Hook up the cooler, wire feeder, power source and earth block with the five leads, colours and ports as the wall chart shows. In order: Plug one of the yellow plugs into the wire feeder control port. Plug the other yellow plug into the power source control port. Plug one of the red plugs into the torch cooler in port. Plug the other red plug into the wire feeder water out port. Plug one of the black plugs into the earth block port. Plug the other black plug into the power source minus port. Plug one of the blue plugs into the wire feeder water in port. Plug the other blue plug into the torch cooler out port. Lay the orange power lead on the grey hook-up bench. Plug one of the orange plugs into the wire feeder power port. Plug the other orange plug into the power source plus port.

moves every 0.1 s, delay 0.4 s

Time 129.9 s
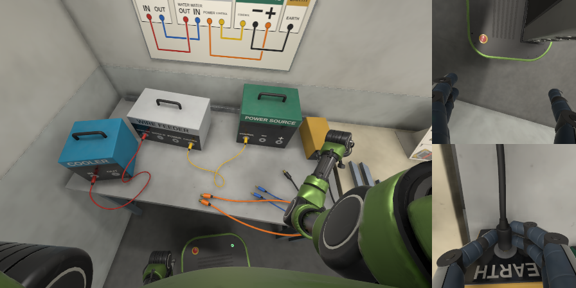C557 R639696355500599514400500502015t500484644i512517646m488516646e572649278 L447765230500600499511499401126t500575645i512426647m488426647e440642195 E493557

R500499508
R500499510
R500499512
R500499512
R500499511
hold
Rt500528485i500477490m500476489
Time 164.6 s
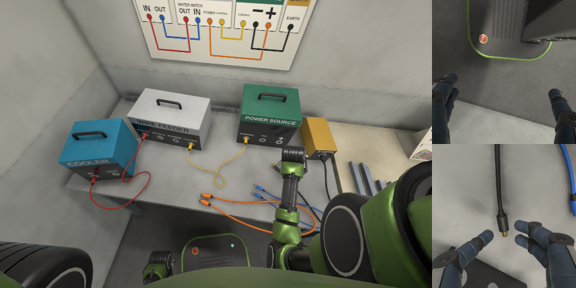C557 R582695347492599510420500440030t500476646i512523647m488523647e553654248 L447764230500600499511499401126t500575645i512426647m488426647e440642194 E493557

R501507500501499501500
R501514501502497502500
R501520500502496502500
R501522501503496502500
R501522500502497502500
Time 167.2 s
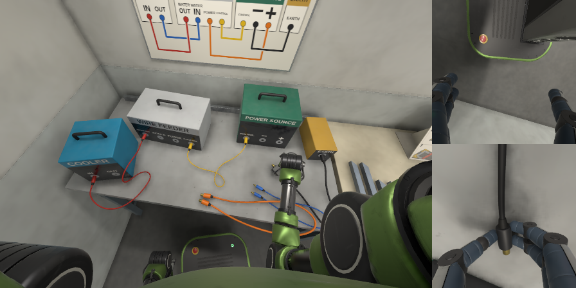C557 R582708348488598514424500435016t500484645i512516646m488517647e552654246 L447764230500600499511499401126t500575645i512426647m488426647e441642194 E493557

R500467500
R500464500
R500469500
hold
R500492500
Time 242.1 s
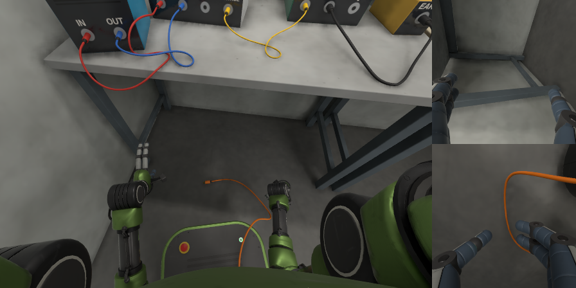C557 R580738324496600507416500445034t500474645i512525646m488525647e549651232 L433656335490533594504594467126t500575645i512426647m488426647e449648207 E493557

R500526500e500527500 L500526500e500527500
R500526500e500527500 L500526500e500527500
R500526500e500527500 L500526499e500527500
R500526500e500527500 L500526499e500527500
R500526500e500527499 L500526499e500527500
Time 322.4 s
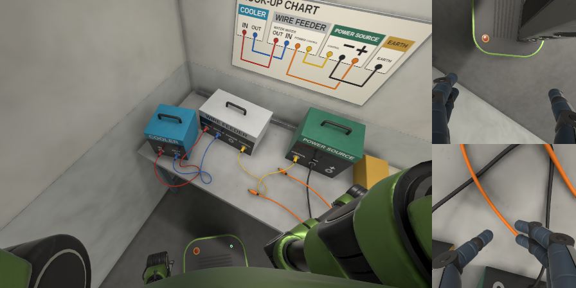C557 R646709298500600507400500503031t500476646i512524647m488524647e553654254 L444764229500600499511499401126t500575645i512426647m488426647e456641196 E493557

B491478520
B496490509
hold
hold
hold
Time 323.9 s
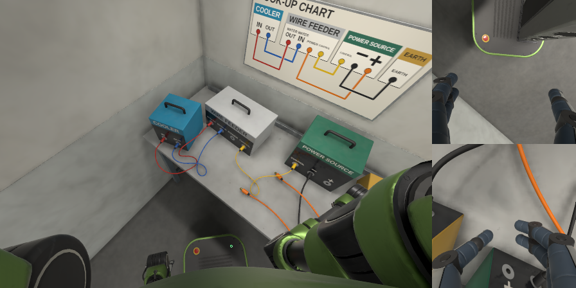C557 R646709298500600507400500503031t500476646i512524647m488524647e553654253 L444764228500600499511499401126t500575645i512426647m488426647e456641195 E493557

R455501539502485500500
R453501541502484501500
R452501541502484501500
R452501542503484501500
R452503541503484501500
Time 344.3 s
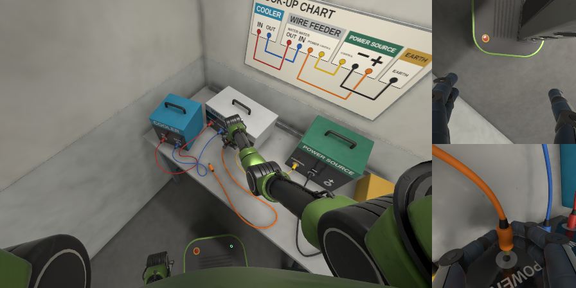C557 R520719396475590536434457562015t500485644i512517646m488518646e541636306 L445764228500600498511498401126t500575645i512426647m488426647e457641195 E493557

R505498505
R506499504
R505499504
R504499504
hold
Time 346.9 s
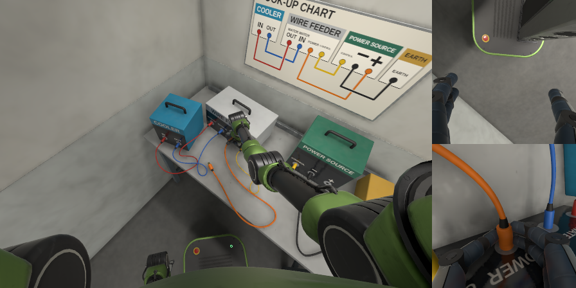C557 R525720402476590537436457563015t500485644i512517646m488518646e543631314 L445765228500600499511499401126t500575645i512426647m488426647e457641195 E493557

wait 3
R500499499
Rt500522489i500482493m500481493
R500499499t500508497i500494498m500493498
Rt500499500i500501500m500501500
Rt500498500i500502500m500502500
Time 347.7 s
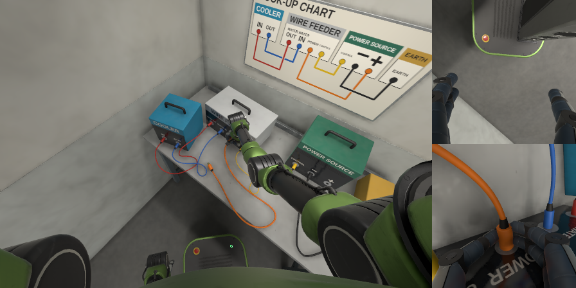C557 R524720401476590537436457563015t500485644i512517646m488518646e542632312 L445764228500600498511498401126t500575645i512426647m488426647e456641194 E493557

Rt500497500i500503500m500503500
Rt500497500i500504500m500504500
hold
Rt500497500i500501500m500501500
Rt500497500i500501500
Rt500497500m500501500
Rt500497500m500501500
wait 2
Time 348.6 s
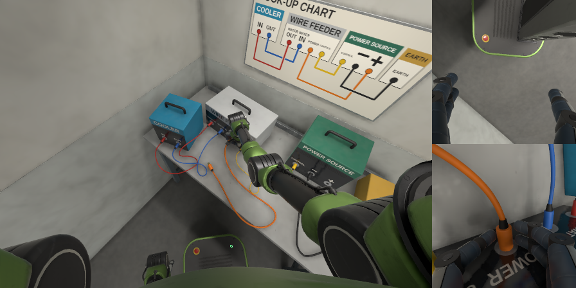C557 R525720401476590537436457563026t500480645i512522646m488523646e542632312 L445764228500600498511498401126t500575645i512426647m488426647e457641194 E493557

Rt500499501
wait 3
R501499499
hold
hold
R496485494
R491472489500499499500
R487468485499493498500
R485473483498486496500
R483481481496480494500
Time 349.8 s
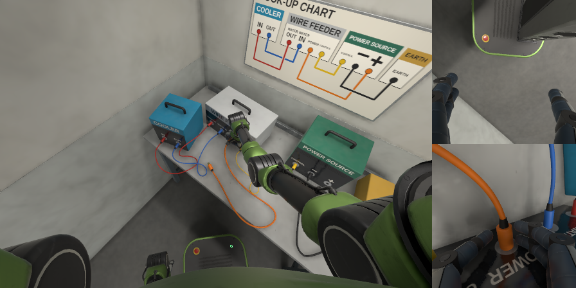C557 R525720401476590537436457563031t500475646i512523646m488523646e542632312 L445764228500600498511498401126t500575645i512426647m488426647e457641194 E493557

R481486481496478493500
R480490479496478492500
R481493478497478492500
R481496477498478492500
R481499476498478492500
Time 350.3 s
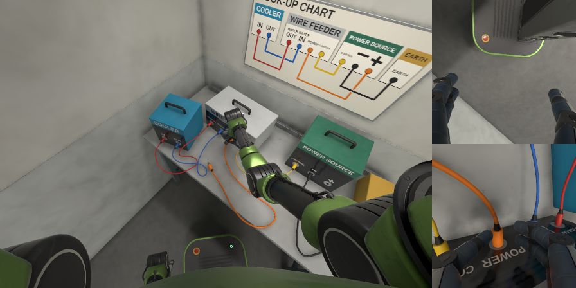C557 R519709395475592530424462553031t500475646i512523646m488523646e540637304 L445764228500600499511499401126t500575645i512426647m488426647e456641195 E493557

R482502476498478492500
R482504476499478492500
R482506476500478492500
R483508476500478492500
R484509476501478492500
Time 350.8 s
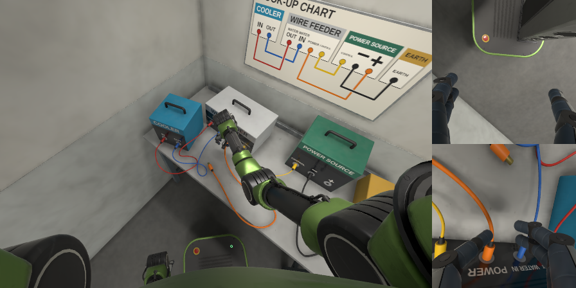C557 R512707386478595520409472530031t500475646i512523646m488523646e537640300 L445764228500600498511498401126t500575645i512426647m488426647e457641194 E493557

R484510476501478492500
R484512476502478492500
R484513477502478492500
R485513478503479492500
R485512478503480493500
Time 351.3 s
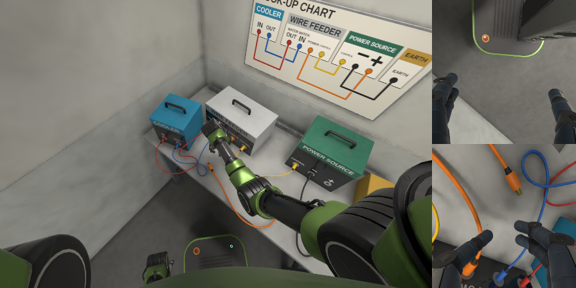C557 R504710377484598513401484499031t500475646i512523646m488523646e534643292 L445764228500600498511498401126t500575645i512426647m488426647e457641195 E493557

R486513478503485495500
R487512479502490497500
R491509485
hold
R499502497500499500500
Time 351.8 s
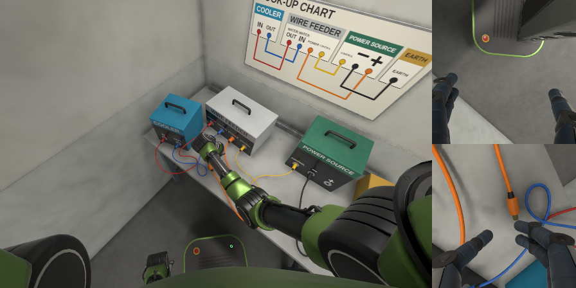C557 R497715367492599512405496467031t500475646i512523646m488523646e533646284 L445764228500600498511498401126t500575645i512426647m488426647e457641195 E493557

hold
hold
hold
R502508498501499500500
R503518498501498500500
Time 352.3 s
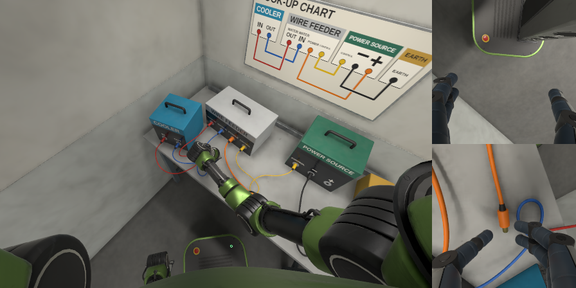C557 R494719362494599513409500459031t500475646i512523646m488523646e533647281 L445765228500600499511498401126t500575645i512426647m488426647e457641195 E493557

R503526497501498500500
R503527498501498500500
R502524498
R501519499
R501511499
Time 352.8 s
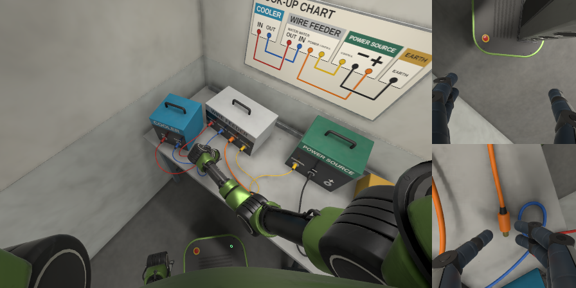C557 R494723362494599513410500457031t500475646i512523646m488523646e533647280 L445764228500600499511498401126t500575645i512426647m488426647e457641195 E493557

hold
hold
hold
Rt500506500i500496500m500495500
hold
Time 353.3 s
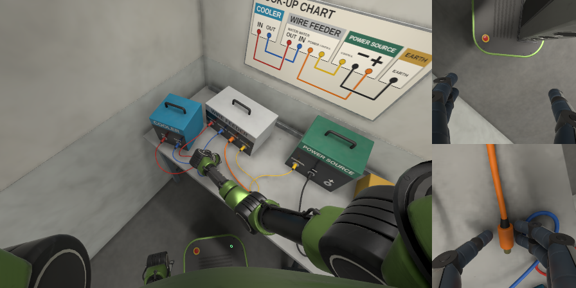C557 R495731361494599514410500456031t500475646i512523646m488523646e532647282 L445764228500600499511498401126t500575645i512426647m488426647e457641195 E493557

Rt500506500i500496500
Rt500506500i500496500m500495500
Rt500506500i500496500m500495500
Rt500501500i500501500m500498500
R500500499t500513494i500491497m500490496
Rt500525487i500481493m500481492
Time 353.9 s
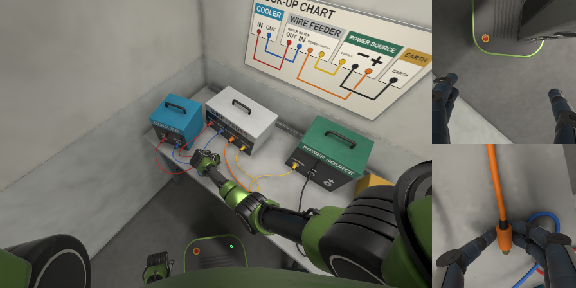C557 R495731361494599514410500456021t500481646i512519646m488519646e532647282 L445764228500600499511498401126t500575645i512426647m488426647e457641195 E493557

Rt500533481i500474489m500474488
Rt500531482
R501496500
R501490500
R501482499
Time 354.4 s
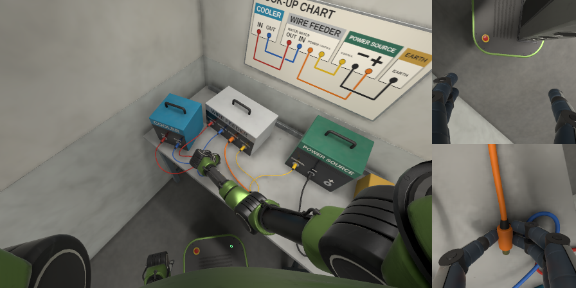C557 R495731361494599514410500456016t500485645i512518646m488517647e532647282 L445764228500600499511498401126t500575645i512426647m488426647e457641195 E493557

R500473499
R500467499
R500464499
R501470499
R501481499
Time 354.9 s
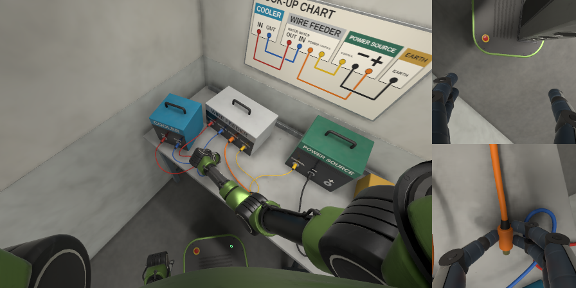C557 R495728361494599514410500456015t500486644i512518646m488518646e533647281 L445764228500600498511498401126t500575645i512426647m488426647e457641195 E493557

hold
hold
hold
hold
hold
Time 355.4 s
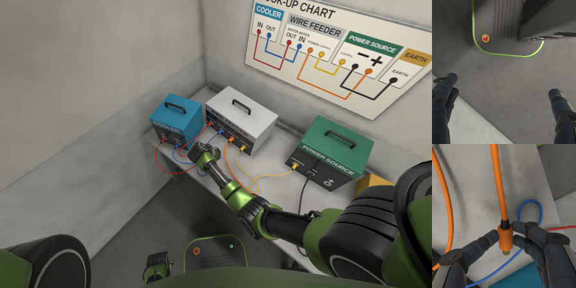C557 R495716361493599514410500456015t500486644i512518646m488518646e535648278 L445764228500600499511498401126t500575645i512426647m488426647e457641195 E493557

R507486499500503500500
R514471500500505500500
R522454500500508500500
R527445499500510500500
R533442497499511500500
R538444494499512500500
R544448490500511500500
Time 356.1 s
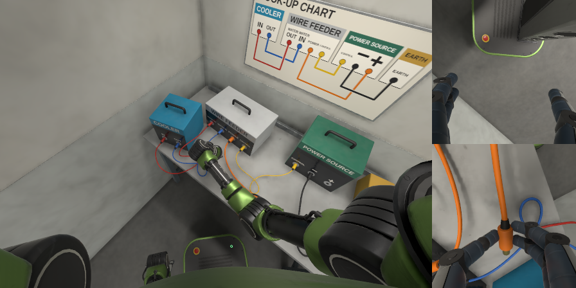C557 R498708361494599514408500461015t500486644i512518646m488518646e537649277 L445765228500600498511498401126t500575645i512426647m488426647e457641195 E493557

R549453487501511500500
R555461482502509500500
R558468479504508499500
R561476476504508499500
R562483473503509499500
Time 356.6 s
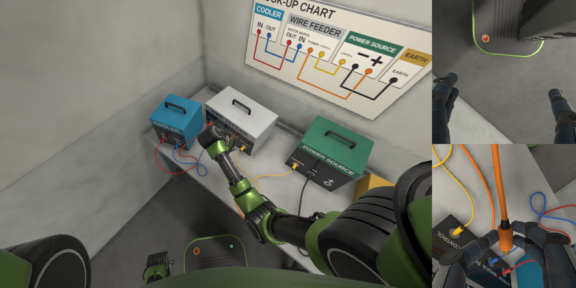C557 R514685359496599515403500476015t500486644i512518646m488518646e542651274 L445765228500600498511498401126t500575645i512426647m488426647e457641195 E493557

R563489472502510499500
R563494471500511499500
R563497471498513499500
R563498471497514499500
R562501471495515500500
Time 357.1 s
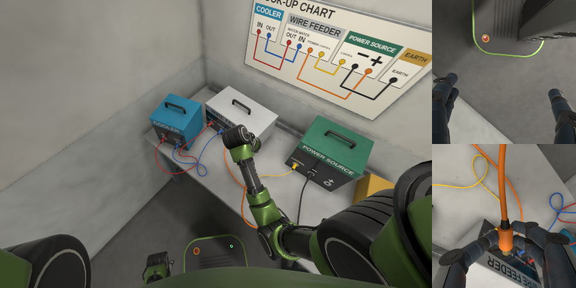C557 R537675351498598520401500487015t500486644i512519646m488518646e549653264 L445764228500600499511498401126t500575645i512426647m488426647e456641195 E493557

R562505472494516500500
R562510473495516501500
R562515473496515500500
R561521474497513500500
R559525474498512500500
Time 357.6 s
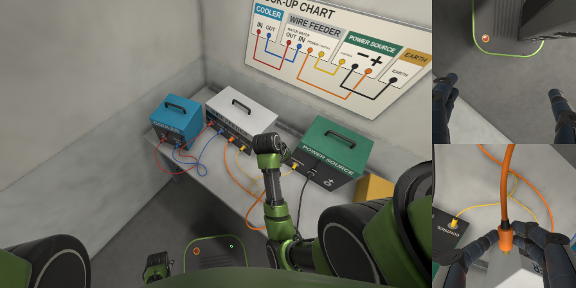C557 R564675338501598517400500506015t500486644i512519646m488518646e554654252 L445764228500600499511499401126t500575645i512426647m488426647e456641195 E493557

R557530475499512499500
R555534477500512499500
R553538478499512499500
R553540479499512499500
R552542480499512499500
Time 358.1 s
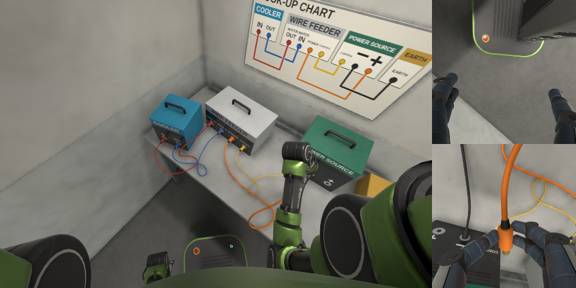C557 R590682327502599512404499527015t500486644i512519646m488518646e552654246 L445764228500600499511499401126t500575645i512426647m488426647e456641195 E493557

R552542482500512499500
R553542486500511499500
R554541491500511499500
R554539500499511499500
R551535509499511499500
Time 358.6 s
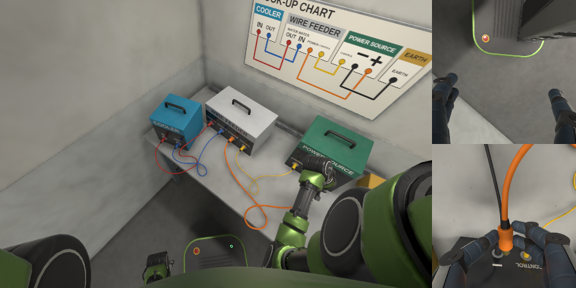C557 R612698318504599511410499543015t500486644i512519646m488518646e550654246 L445764228500600499511499401126t500575645i512426647m488426647e456641195 E493557

R542527519
R531518522
R517509517
R508503509
hold
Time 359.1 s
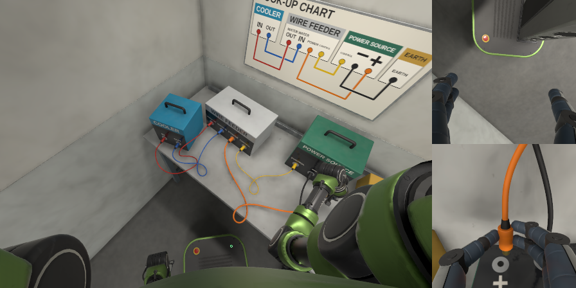C557 R636716317506599509419499558015t500486644i512519646m488518647e560654260 L445764228500600499511499401126t500575645i512426647m488426647e456641195 E493557

hold
hold
R499499500
hold
hold
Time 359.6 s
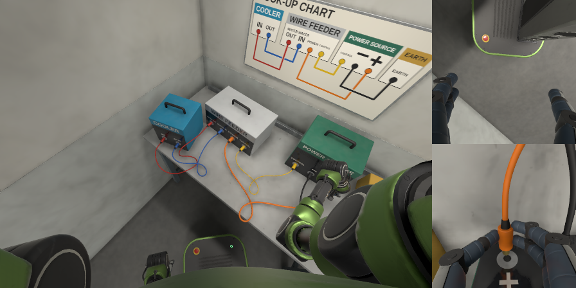C557 R641719321506599509419500559015t500486644i512519646m488518647e564653264 L445764228500600499511499401126t500575645i512426647m488426647e456641195 E493557

R498500500
hold
hold
R499499500
hold
hold
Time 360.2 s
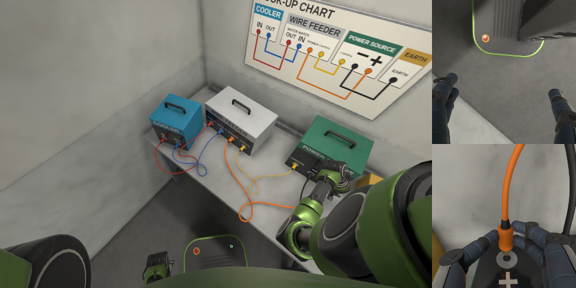C557 R640719322506599509419500559015t500486644i512519646m488518647e564653264 L445764228500600499511499401126t500575645i512426647m488426647e456641195 E493557

R501499502
R503500503
R504500505500499500500
R505500505
R505499506501499500500t500529484i500473488
R505499505
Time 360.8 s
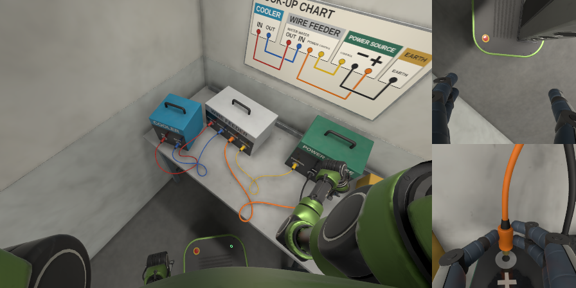C557 R641719322506599509419500559015t500486644i512519646m488518647e565653265 L445764228500600499511499401126t500575645i512426647m488426647e456641195 E493557

R504499505
R504499505
R504499506
R504499506
hold
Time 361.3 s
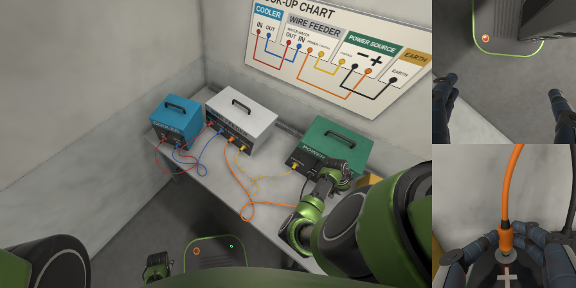C557 R643719325506599510419499558015t500486644i512519646m488518647e567652267 L445764228500600499511499401126t500575645i512426647m488426647e456641195 E493557

R503499504
hold
hold
hold
R502499502
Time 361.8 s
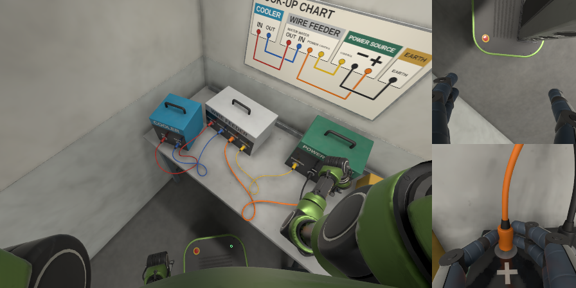C557 R644719327506599509419499558015t500486644i512519646m488517647e568651269 L445764228500600499511499401126t500575645i512426647m488426647e456641195 E493557

R503499504
R504499506
R506499508
R507499510
R508499510
R507499510
R505499507
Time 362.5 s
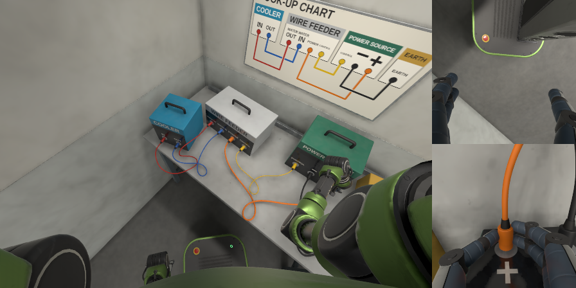C557 R645719327506599509419499558015t500486644i512519646m488518646e570651270 L445765228500600499511499401126t500575645i512426647m488426647e456641195 E493557

hold
hold
R503499504
R501499502
R499499500
R498499498
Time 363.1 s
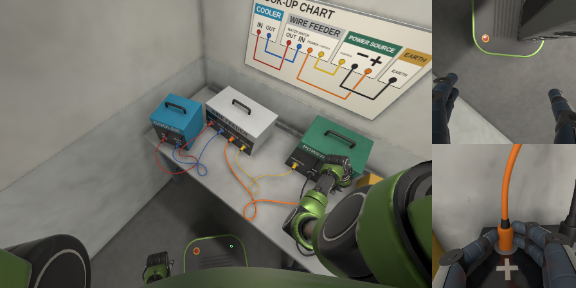C557 R646719329506599509419499558015t500486644i512519646m488518646e571651272 L445765229500600499511499401126t500575645i512426647m488426647e457641196 E493557

hold
hold
hold
hold
hold
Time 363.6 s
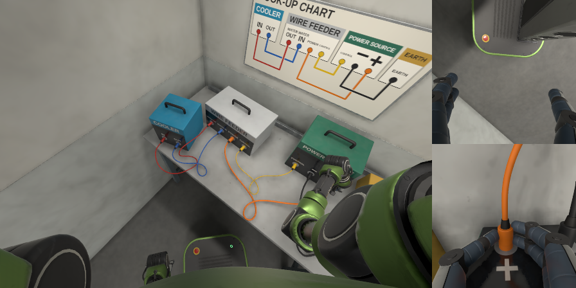C557 R645719327506599510419500558015t500486644i512519646m488518646e569651270 L444764228500600499511499401126t500575645i512426647m488426647e456641195 E493557

R498499498
R498498497
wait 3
R498499498
R499499499t500523488i500480492m500480492
Rt500508497i500493498m500493498
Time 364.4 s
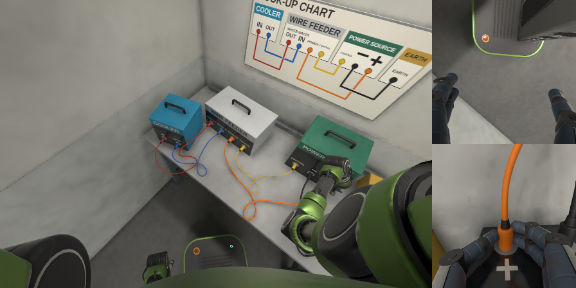C557 R645719327506599510418499558015t500486644i512519646m488518647e569651269 L444764228500600498511498401126t500575645i512426647m488426647e456641195 E493557

Rt500499500i500501500m500501500
Rt500498500i500502500m500502500
Rt500497500i500503500m500503500
Rt500496500i500503500m500504500
Rt500493501i500503500
Ri500501500
hold
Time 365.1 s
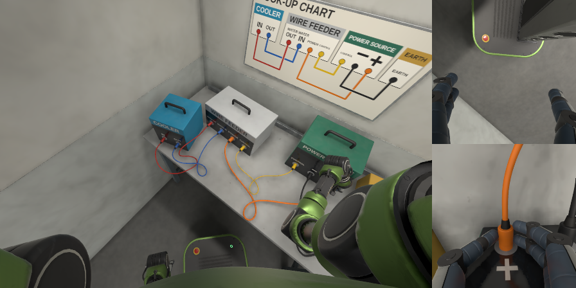C557 R645719327506599510418499558020t500484644i512521647m488520647e569651270 L445764228500600499511498401126t500575645i512426647m488426647e456641195 E493557

hold
Rt500499500
hold
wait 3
R500499500
hold
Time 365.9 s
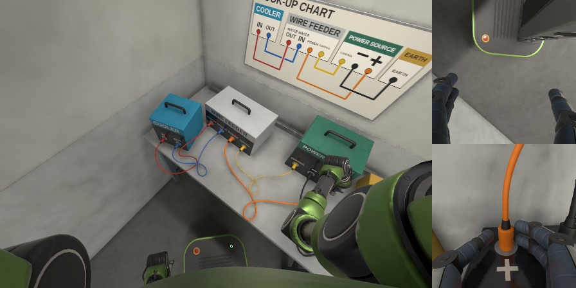C557 R645719327506599510418499558031t500476645i512524647m488524647e569651270 L445764228500600499511499401126t500575645i512426647m488426647e456641195 E493557

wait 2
R496486495
R491474489
R482465477
R474464467
R467467458
R463471453
R462474451
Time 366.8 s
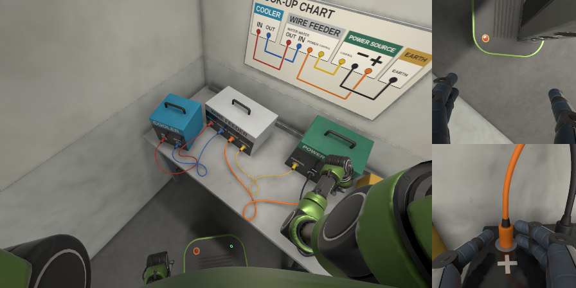C557 R644716326506599510418500558031t500476645i512524647m488524647e568652268 L444764228500600498511498401126t500575645i512426647m488426647e456641195 E493557

R462476451
R463477453
R465479455
R470482462
R476486470
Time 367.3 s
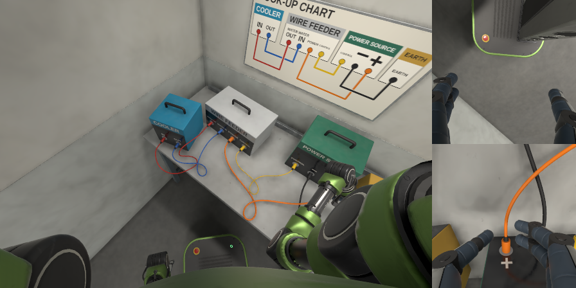C557 R630701308507599510418500558031t500476645i512524647m488524647e550654250 L445764228500600499511499401126t500575645i512426647m488426647e456641195 E493557

R485491482
R492496491
hold
hold
hold
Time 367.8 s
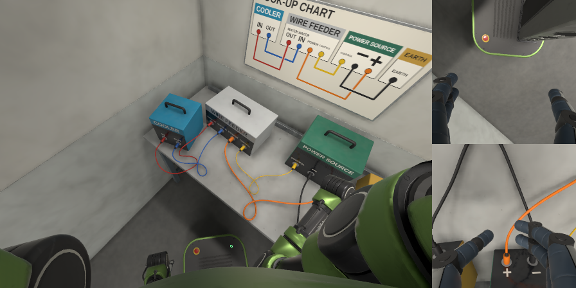C557 R618694293507599510418500558031t500476645i512524647m488524647e539652239 L445764228500600499511499401126t500575645i512426647m488426647e456641195 E493557

hold
hold
R500500500
hold
R501501501
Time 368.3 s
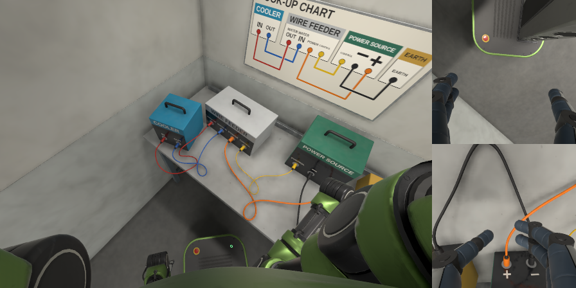C557 R616693290506599510418499558031t500476645i512524647m488524647e536651236 L445764228500600499511499401126t500575645i512426647m488426647e456641195 E493557

hold
hold
hold
hold
hold
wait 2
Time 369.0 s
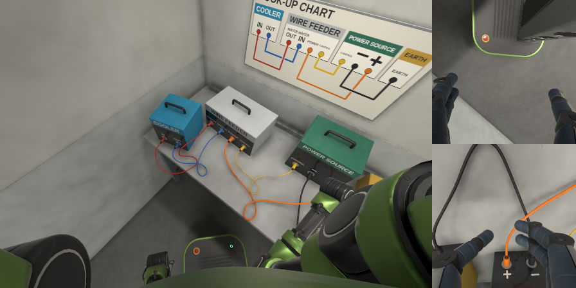C557 R616693291506599510418499558031t500476645i512524647m488524647e537651237 L445764228500600499511499401126t500575645i512426647m488426647e456641195 E493557

hold
hold
hold
hold
hold
